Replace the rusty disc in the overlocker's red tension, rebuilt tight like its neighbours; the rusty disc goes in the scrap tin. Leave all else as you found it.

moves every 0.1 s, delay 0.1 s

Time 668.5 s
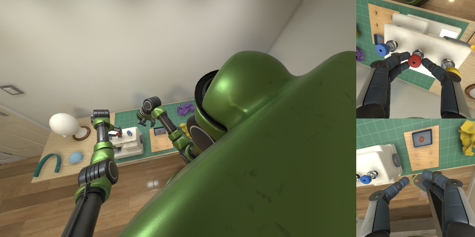C558 R445684351500600500599500512027t500478645i512522647m488522646e516654291 L388697339523597508409524467022t500521646i512482647m488482647e425622262

L500499498500501500500t500490496i500507497m500508497
L500499498500502500500t500484493i500515495m500513495
L500499499500504500500t500483493m500514495
L500498499500512500500i500514495
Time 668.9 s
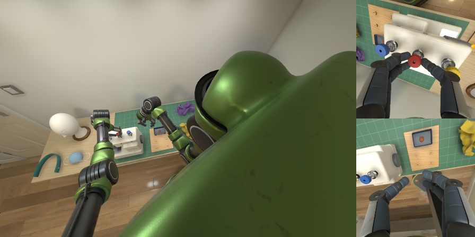C558 R445684351500600500599500512027t500478645i512522647m488522646e516654291 L388697339523597508408524468018t500518645i512482646m488484646e425622262

L500498499500520500500t500485494
L500498499500521500500i500514495
L500498499501517500500
L500498499501512500500
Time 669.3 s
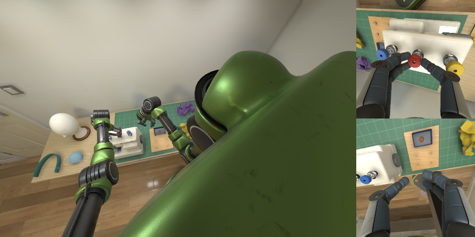C558 R445684351500600500599500512027t500478645i512522647m488522646e516654290 L388697339524597502404524489018t500518645i512482646m488484646e425622261

L500499499501510500500
L500498498500510500500
L500498499500510500500
hold
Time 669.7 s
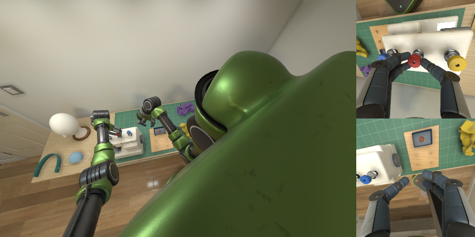C558 R445684351500600500599500512027t500478645i512522647m488522646e516654290 L388697339524597499403524501018t500518644i512482646m488484646e425623261

hold
L500498498
hold
hold
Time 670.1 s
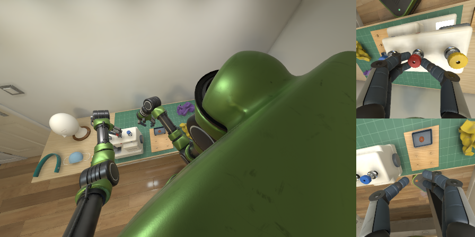C558 R445684351500600500599500512027t500478645i512522647m488522646e516654290 L388697339524597499403524504018t500518644i512482646m488484646e425623261

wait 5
L499498498500502500500
L499498498501505500500
L500498498501512500500
L500498498501519500500t500484493i500517494m500514494
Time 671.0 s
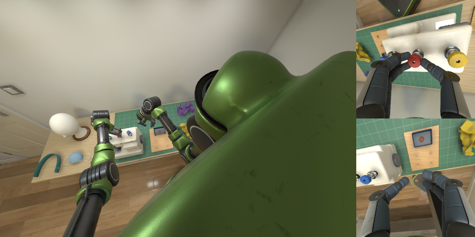C558 R445684351500600500599500512027t500478645i512522647m488522646e516654290 L387697339524597498403524509018t500518644i512482646m488484646e425624260

L500498499500524500500t500481492i500518493m500516493
L500498499500525500500t500483493i500516494m500514494
L500498499500518500500t500481492i500518493m500516493
Lt500479491i500520492m500518493
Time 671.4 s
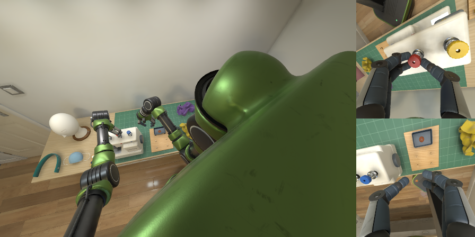C558 R445684351500600500599500512027t500478645i512522647m488522646e516654290 L388697340523597491410524536017t500517644i512482646m488485646e426624260

hold
hold
hold
L499497497500502500500
L499497497500505500500
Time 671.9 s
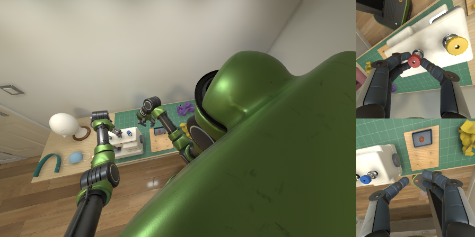C558 R445684351500600500599500512027t500478645i512522647m488522646e516654290 L388697340523597491411524537017t500517644i512482646m488485646e426625260

L499497497501512500500
L500497498501519500500
L500497498500524500500
L500497498500525500500
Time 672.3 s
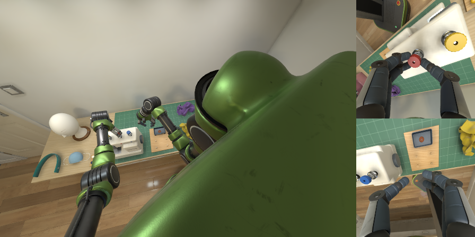C558 R445684351500600500599500512027t500478645i512522647m488522646e516654290 L388697339521597488417524550017t500517644i512483646m488485646e426625258

L499497498500518500500
hold
hold
hold
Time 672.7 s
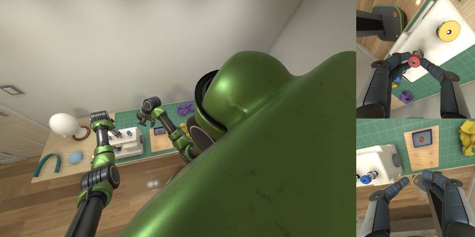C558 R445684351500600500599500512027t500478645i512522647m488522646e516654290 L388697339518597484428524565017t500517644i512483646m488485646e425626258

hold
L500499498
hold
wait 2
L500499498
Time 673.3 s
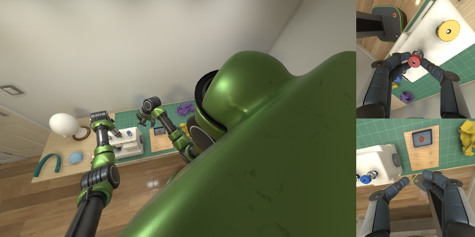C558 R445684351500600500599500512027t500478645i512522647m488522646e516654290 L388697340518597484428524566017t500517644i512483646m488485646e425625259

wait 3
L499498497t500486495i500514495m500513495
L498497497500499500500t500496499i500504499m500504499
Lt500501500i500499500m500499500
L498498497500495500500t500502500i500498500m500498500
L498498496500479500500t500503499i500497499m500497499
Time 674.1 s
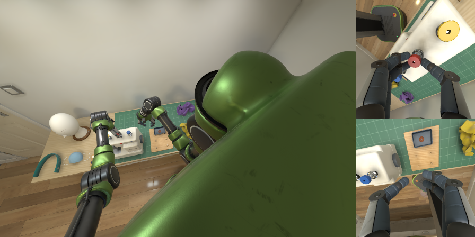C558 R445684351500600500599500512027t500478645i512522647m488522646e516654290 L387697340519597485426524563022t500520645i512480647m488482647e425626258

L498498495500460500500t500504499i500496499m500496499
L499498495500446500500t500506500i500495500m500494499
L499499496500441500500t500504501i500497500m500494499
L500499496499440500500m500496500
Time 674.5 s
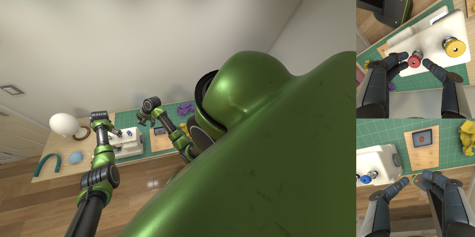C558 R445684351500600500599500512027t500478645i512522647m488522646e516654291 L387696339524597496405524518031t500524645i512476646m488476646e426625260

L500499496499443500500t500501501m500499500
L500499497500459500500
hold
L500499498500493500500
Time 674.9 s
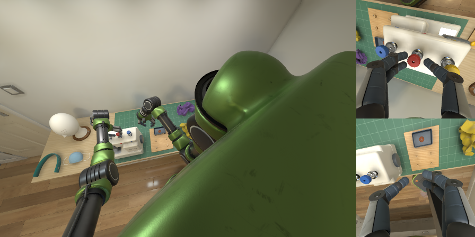C558 R445684351500600500599500512027t500478645i512522647m488522646e516654290 L387696339523597509409524467033t500525645i512476646m488475646e425623261

hold
hold
hold
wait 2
L501500498
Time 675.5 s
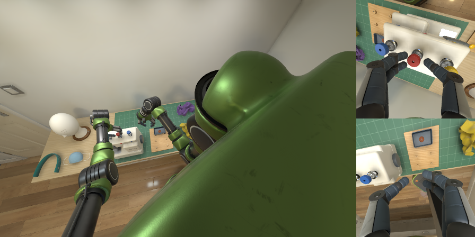C558 R445684351500600500599500512027t500478645i512522647m488522646e516654290 L387696339523597509409524466033t500526645i512476646m488475646e425622262

hold
L501500498
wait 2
L501499499t500495500i500507500m500507500
L502500499i500510500m500510500
Lt500495500i500506501
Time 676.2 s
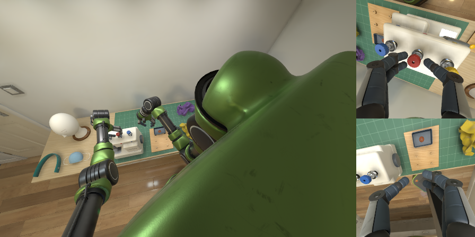C558 R445684351500600500599500512027t500478645i512522647m488522646e516654291 L388697339523597509409524466026t500522646i512480646m488480646e425622262

Lt500495500i500498500m500504500
L500499498500501500500t500498500m500499500
Lt500491497i500508497m500506498
L500499498500502500500t500485494i500515496m500512496
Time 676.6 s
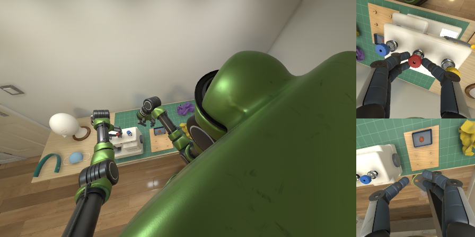C558 R445684351500600500599500512027t500478645i512522647m488522646e516654291 L388697339523597508409524467022t500519646i512480646m488482647e425622262

L501499499500504500500t500490496i500511498m500510497
L501499499500512501500t500489495i500511497m500511496
L500499499500521500500t500487495i500513496m500512496
L500499499500527500500t500485494i500513495m500512495
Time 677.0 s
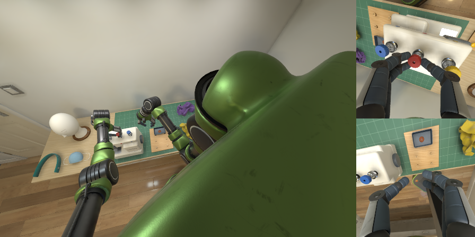C558 R445684351500600500599500512027t500478645i512522647m488522646e516654290 L388697339523597506406524474018t500518645i512482646m488484646e425622262

L500499499500528500500i500513495m500512495
L500499499500520500500
L500499499501511500500
Li500513495m500512496
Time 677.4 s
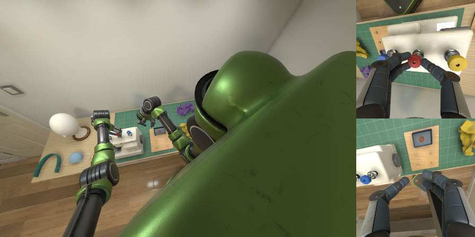C558 R445684351500600500599500512027t500478645i512522647m488522646e516654290 L388697339524597499403524502018t500518645i512483646m488485646e425623261

hold
L500498498
hold
hold
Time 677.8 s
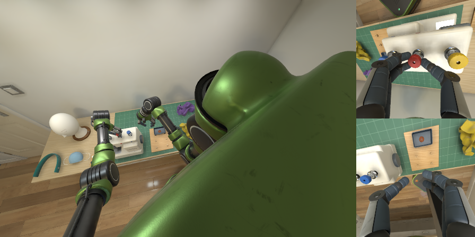C558 R445684351500600500599500512027t500478645i512522647m488522646e516654291 L388697339524597499403524504018t500518645i512483646m488484646e426624261

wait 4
L499498498
hold
hold
Lt500492498i500507498m500506498
L499498498500499500500t500501500i500501500m500501500
Lt500502500i500499500m500499500
L499498497500494500500t500503500i500498500m500498500
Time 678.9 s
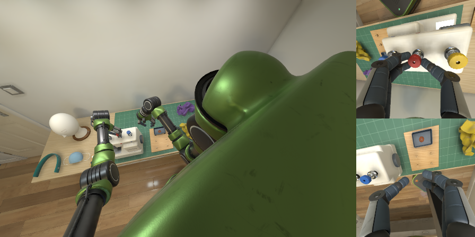C558 R445684351500600500599500512027t500478645i512522647m488522646e516654290 L387697339524597499403524503021t500520645i512481647m488483647e425623261

L500498496500475500500t500503500i500497500m500497500
L500499496500453500500t500504500i500495499m500494499
L501499496500438500500i500495499m500494499
L502499496499431500500t500503501i500497500
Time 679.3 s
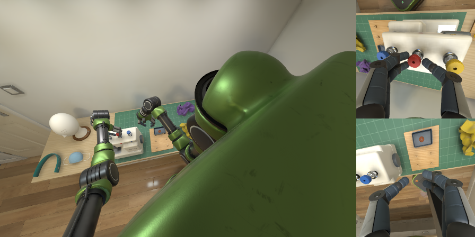C558 R445684351500600500599500512027t500478645i512522647m488522646e516654291 L388697339523597508408525471028t500523645i512478647m488479646e425622262

L502499495499429500500m500498500
L502498496499429500500
L502499495499429500500
L502499496499429500500
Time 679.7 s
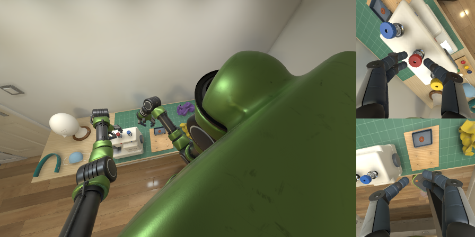C558 R445684351500600500599500512027t500478645i512522647m488522646e516654290 L388697339508597523469524408033t500525646i512475647m488475646e423618265

L503499497500428500500
L503499497500428500500
L503498498500429500500
L503498498500429499500
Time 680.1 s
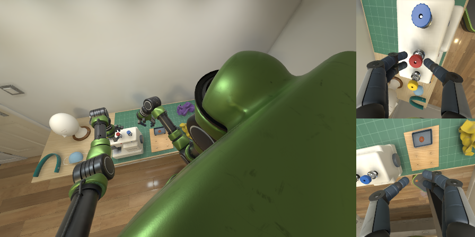C558 R445684351500600500599500512027t500478645i512522647m488522646e516654290 L388697339487597521549525416033t500525646i512475647m488475646e422617265

L502499499500429499500
L502499500500428499500
L502499500500428499500
L502499500500428499500
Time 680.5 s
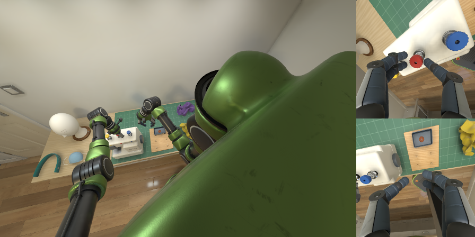C558 R445684351500600500599500512027t500478645i512522647m488522646e516654291 L389697339476597507592525471033t500525646i512475647m488475646e422618264

L501499500500429499500
L500499500500433499500
L501499499500452499500
L501499499
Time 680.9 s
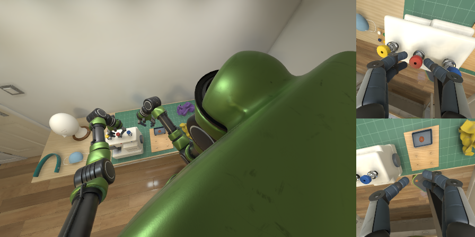C558 R445684351500600500599500512027t500478645i512522647m488522646e516654291 L389697340480597486581524553033t500525646i512475647m488475646e422622261

hold
hold
hold
L500499498501500501500t500495500i500505500m500503501
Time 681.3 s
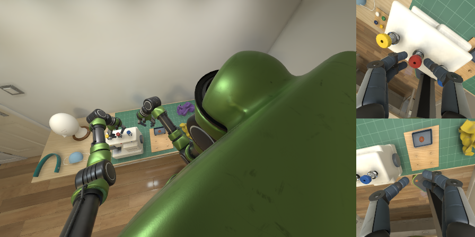C558 R445684351500600500599500512027t500478645i512522647m488522646e516654290 L389697340481597485577524559033t500525646i512475647m488475646e423622261

L501499498t500494500i500510500m500510501
L501500498501501501500t500494500i500505500m500510500
Li500506500m500506500
Lt500495498i500503499m500502499
